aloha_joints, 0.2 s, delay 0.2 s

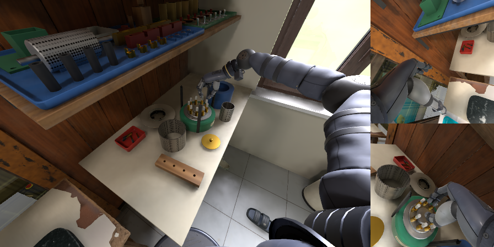R joints 98 49 -101 70 133 -55 -54, 645 -244 219, 7 15 -99, 47 87 17, 22, tips 15 29 124, 24 65 126, 6 65 125, -10 40 65, -22 39 57. L joints 125 94 -63 124 105 -110 33, 300 399 431, 0 0 -100, -100 0 0, 96, tips 15 12 123, 21 -106 124, 4 -106 125, -13 -107 122, -28 -104 102. Torso joints 679. Base. Head -13 46. Camera 129 -19 592, 68 -16 -72, -23 -97 0
[2.182, 1.638, -1.101, 2.167, 1.829, -1.927, 0.577, 1.00, 0.015, 0.012, 0.123, 0.021, -0.106, 0.124, 0.004, -0.106, 0.125, -0.013, -0.107, 0.122, -0.028, -0.104, 0.102, 1.711, 0.856, -1.768, 1.227, 2.325, -0.957, -0.937, 0.23, 0.015, 0.029, 0.124, 0.024, 0.065, 0.126, 0.006, 0.065, 0.125, -0.010, 0.040, 0.065, -0.022, 0.039, 0.057, 0.679, 0.000, 0.000, 0.000, -0.235, 0.798]

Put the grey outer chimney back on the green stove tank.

[2.181, 1.638, -1.101, 2.169, 1.828, -1.925, 0.578, 1.00, 0.015, 0.012, 0.123, 0.021, -0.106, 0.124, 0.004, -0.106, 0.125, -0.013, -0.107, 0.122, -0.028, -0.104, 0.102, 1.746, 0.976, -1.762, 1.605, 2.243, -0.739, -0.731, 0.23, 0.015, 0.028, 0.124, 0.024, 0.066, 0.126, 0.006, 0.065, 0.125, -0.010, 0.041, 0.066, -0.022, 0.039, 0.059, 0.680, 0.000, 0.000, 0.000, -0.233, 0.798]
